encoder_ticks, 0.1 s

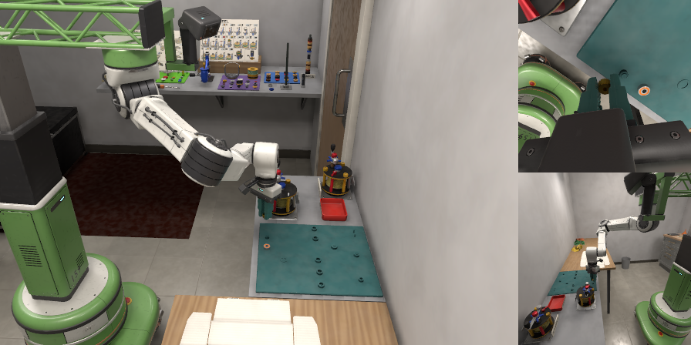R joints 51 86 -123 131 64 -69 33, 704 30 83, 0 0 -100, 80 -60 0, 16. Torso joints 488. Base. Camera 783 -1064 897, -8 86 -51, 100 10 1
2624,3022,651,3539,2775,1261,2425,16,488,0,0,2048

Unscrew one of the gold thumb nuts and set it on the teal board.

2615,2971,597,3487,2711,1286,2421,0,493,0,0,2048
